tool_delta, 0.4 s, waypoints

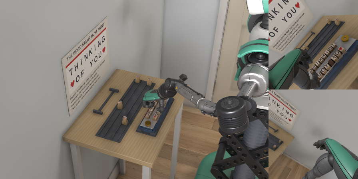R 243 661 1635, 0 100 0, -93 0 38, 96, tips 15 -12 123, 21 106 124, 4 106 125, -13 107 122, -28 104 102. L 86 1031 1216, -1 100 0, 78 1 -63, 18, tips 17 -24 107, 17 -71 108, 6 -43 74, -10 -40 66, -21 -39 60. Base. Camera 1939, 0 60 80, 100 0 0

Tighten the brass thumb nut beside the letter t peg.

R500500500 L569479498501499427501t500500500i500500500m500500500l501500500 B500500500
